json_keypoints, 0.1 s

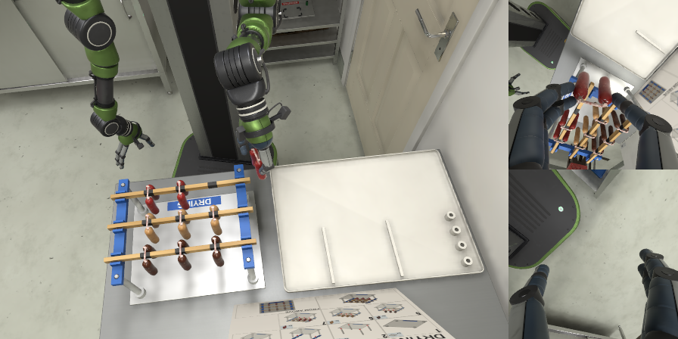R 145 -273 588, 14 -10 -99, 81 -57 17, 126, tips 0 -75 146, 12 74 147, -12 74 147. L 391 264 1062, 4 -7 -100, 78 62 -1, 51, tips 0 35 146, 12 -35 147, -12 -32 147. Base. Camera 845 383 1820, -48 -13 -87, -16 98 -6
{"right": {"points": [128.6, -261.0, 706.1, 86.5, -231.1, 575.4, 204.3, -313.9, 600.2], "thumb": [0.0, -74.9, 145.6], "index": [11.5, 73.7, 146.7], "middle": [-11.5, 73.7, 146.7]}, "left": {"points": [386.2, 271.7, 1181.8, 418.4, 286.0, 1061.7, 363.0, 241.7, 1062.5], "thumb": [0.0, 34.9, 145.6], "index": [11.5, -34.5, 146.6], "middle": [-11.5, -31.7, 146.8]}, "base": [0.0, 0.0, 0.000]}

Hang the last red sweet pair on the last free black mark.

{"right": {"points": [128.8, -260.8, 706.1, 86.7, -230.9, 575.5, 204.5, -313.7, 600.3], "thumb": [0.0, -74.8, 145.6], "index": [11.5, 73.6, 146.8], "middle": [-11.5, 73.6, 146.8]}, "left": {"points": [411.7, 206.5, 1188.2, 445.1, 213.1, 1068.2, 386.4, 179.1, 1069.2], "thumb": [0.0, 33.1, 145.4], "index": [11.5, -32.1, 147.0], "middle": [-11.5, -31.5, 146.8]}, "base": [0.0, 0.1, 0.000]}
